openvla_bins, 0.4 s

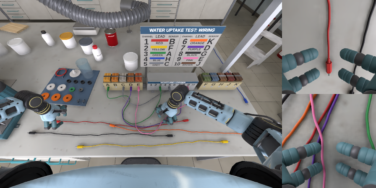R 132 148 675, -22 69 69, -64 -64 43, 20, tips 19 -18 109, 19 18 109, -19 18 109, -19 -18 109. L -448 146 632, 0 56 83, -3 83 -56, 29, tips 19 22 109, 19 -23 109, -19 -22 109, -19 22 109. Base. Head 0 56. Camera 644, 0 -55 -83

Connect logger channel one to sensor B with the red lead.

138 118 112 148 156 125 66 128 128 128 128 128 128 128 128 128 128 128 128 128 128 128 128 128 128 66 128 128 128 128 128 128 128 128 128 128 128 128 128 128 128 128 128
